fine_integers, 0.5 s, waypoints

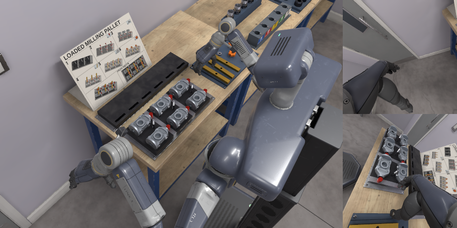R 433 -345 112, -3 -14 -99, 45 88 -14, 65, tips 15 7 124, 23 87 126, 6 87 125, -10 40 66, -21 39 60. L 403 439 272, -13 7 -99, -93 -35 10, 96, tips 15 12 123, 21 -106 124, 4 -106 125, -13 -107 122, -28 -104 102. Base. Camera -4 662 1215, 31 -50 -81, -83 -56 3
43317,-34473,11204,7253,30442,-2256,6492,1486,671,12444,2345,8664,12585,633,8661,12547,-989,4037,6625,-2094,3881,5987,40301,43861,27164,25490,-17825,-2318,9600,1509,1203,12308,2107,-10567,12423,400,-10621,12530,-1252,-10689,12155,-2811,-10438,10221,0,0,0

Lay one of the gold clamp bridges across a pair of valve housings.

40693,-48608,8849,2704,31333,-64,6509,1456,685,12447,2346,8648,12586,634,8642,12545,-992,4035,6621,-2061,3885,6004,40275,43778,27182,25492,-17826,-2326,9600,1509,1203,12308,2107,-10567,12423,400,-10620,12530,-1251,-10689,12155,-2811,-10438,10221,10,6,2
